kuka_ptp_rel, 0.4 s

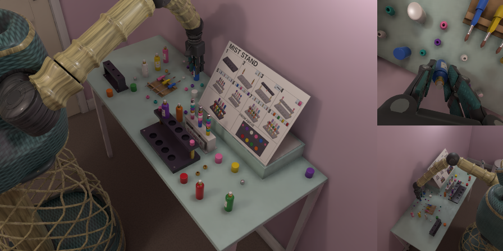R joints 116 -8 25 76 -32 -44 30, 850 72 852, 5 -3 -100, -21 98 -5, 27. Torso joints 655. Base. Camera 25 -1104 1901, 39 59 -71, 83 -55 0

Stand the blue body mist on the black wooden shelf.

PTP_REL {A1 3.78, A2 1.27, A3 1.51, A4 1.77, A5 0.52, A6 -2.31, A7 -1.77}
GRIP(0.0)
SET_torso({t1 1.4})
